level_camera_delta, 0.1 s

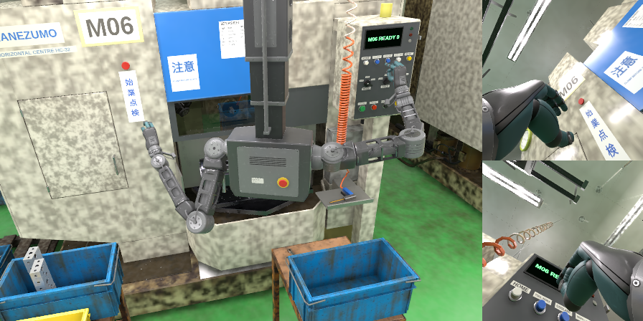R 707 439 1820, -28 -33 90, 8 -94 -32, 0, tips 21 44 80, 17 48 125, 6 44 75, -10 41 67. L -507 668 1689, -48 0 88, 1 100 1, 41, tips 15 -19 124, 24 -74 125, 6 -74 126, -10 -40 66. Base. Camera 2039, -2 46 89, 100 5 0

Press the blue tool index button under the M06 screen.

R505500473500500500500t500501500i500500500m500500499r500500501 L500500500500500500501t500500500i500500500m500500500r500500500 B500500500
